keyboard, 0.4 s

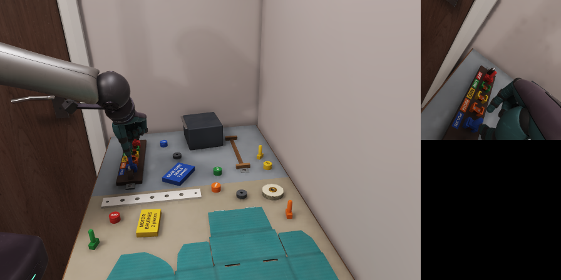R -230 399 752, 1 100 6, -8 -6 100, 12, tips 15 28 124, 15 65 126, 6 43 74, -10 40 66, -21 39 59. Base. Camera 483, -1 45 89, 100 3 0

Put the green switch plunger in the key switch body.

> r3 x1
